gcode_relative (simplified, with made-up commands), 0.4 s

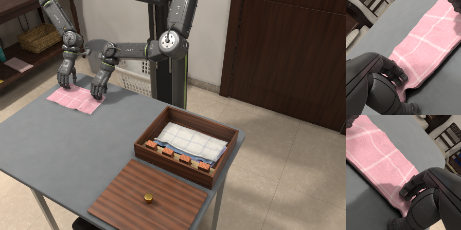R 421 -216 16, 2 0 -100, 98 18 2, 39, tips 12 13 104, 17 65 105, 3 65 105, -11 66 102, -23 67 92. L 417 -49 16, 2 0 -100, -99 13 -2, 38, tips 12 -14 104, 18 -65 105, 3 -65 105, -10 -65 102, -24 -67 92. Base. Camera 1209 764 848, -66 -37 -66, -49 87 0

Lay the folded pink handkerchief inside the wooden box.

T1 G91 G1 X0.0 Y-0.2 Z-1.9
T2 G91 G1 X-0.3 Y0.0 Z-5.0 A0.0 B0.0 C0.0 S37.8
